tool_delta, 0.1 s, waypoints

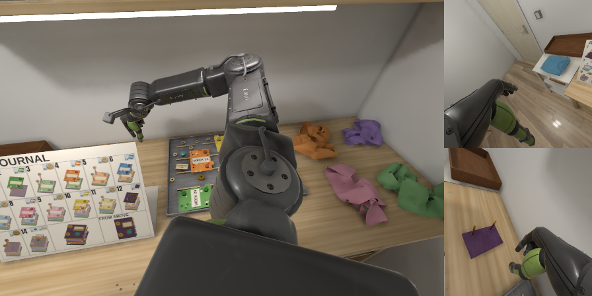R -315 481 544, 0 100 -1, -79 1 62, 14, tips 15 26 125, 15 67 125, 6 44 75, -10 40 66, -21 39 59. L -517 99 -173, 0 100 0, 97 0 -26, 96, tips 15 12 123, 21 -106 124, 4 -106 125, -13 -107 122, -28 -104 102. Base. Head -75 45. Camera 622, 0 70 71, 100 0 0

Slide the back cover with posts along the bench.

R516524509499500500499t500500500i500500500m501500500r500500500l500500499 L500501500500500500500 B500500500 E501500
